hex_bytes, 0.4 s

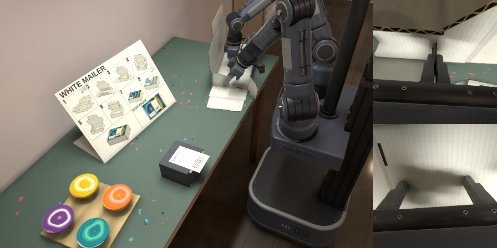R 156 857 1309, -1 100 0, -26 0 -97, 100. L 105 835 1155, -53 83 16, -29 0 -96, 3. Base. Camera 872, -6 68 73, 100 9 0

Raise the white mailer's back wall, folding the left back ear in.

8037FC7FF8008008001748768018CC808909803F7A800800800
